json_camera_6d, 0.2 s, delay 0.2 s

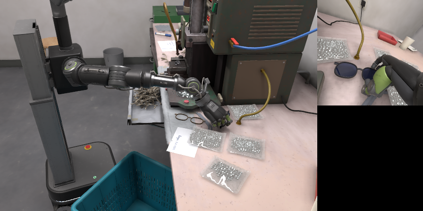R 268 76 1142, 24 68 69, 69 38 -61, 24, tips 18 23 98, 20 77 98, 7 50 62, -12 46 56, -26 45 51. Camera 1488, 0 -84 -54
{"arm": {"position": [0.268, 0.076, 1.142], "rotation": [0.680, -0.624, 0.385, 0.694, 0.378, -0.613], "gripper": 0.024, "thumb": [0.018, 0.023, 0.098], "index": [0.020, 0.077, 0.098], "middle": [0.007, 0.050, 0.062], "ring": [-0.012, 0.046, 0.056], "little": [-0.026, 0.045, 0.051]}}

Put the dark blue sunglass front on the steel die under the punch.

{"arm": {"position": [0.246, 0.040, 1.110], "rotation": [0.617, -0.694, 0.371, 0.740, 0.351, -0.573], "gripper": 0.010, "thumb": [0.020, 0.034, 0.094], "index": [0.021, 0.066, 0.095], "middle": [0.007, 0.050, 0.062], "ring": [-0.012, 0.046, 0.056], "little": [-0.026, 0.045, 0.051]}}
